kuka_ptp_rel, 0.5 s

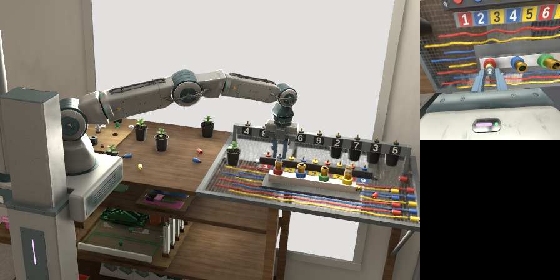R joints 65 70 12 34 -12 77 -60, 398 -634 119, -1 0 -100, 2 -100 0, 22. Torso joints 596. Base. Camera -1418 -854 962, 89 23 -40, 27 -96 3

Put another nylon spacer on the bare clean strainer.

PTP_REL {A1 -2.75, A2 -16.63, A3 0.06, A4 28.68, A5 0.85, A6 -11.75, A7 7.67}
GRIP(34.4)
